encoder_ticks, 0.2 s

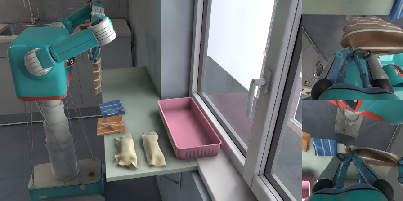R joints 112 33 -72 110 126 -81 39, 260 10 267, -23 7 -97, 48 88 -5, 0, tips 0 -4 123, 4 0 127, 0 7 127, -10 0 127. L joints 101 67 -66 132 -50 87 46, 254 169 267, -24 -7 -97, 72 -68 -13, 3, tips 0 9 124, 8 0 123, 0 -7 123, -9 0 123. Torso joints 383. Base. Camera 376 -1494 768, 12 88 -47, 99 -15 -1
3324,2422,1225,3299,3477,1131,2486,0,0,-4,123,4,0,127,0,7,127,-10,0,127,3196,2810,1294,3553,1478,3038,2567,3,0,9,124,8,0,123,0,-7,123,-9,0,123,383,0,0,2048

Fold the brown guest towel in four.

3316,2419,1202,3328,3476,1169,2497,0,0,23,101,-42,0,85,0,-37,85,33,0,85,3172,2807,1283,3584,1466,3011,2581,0,0,-19,102,-27,0,90,0,29,89,27,0,91,382,0,0,2048
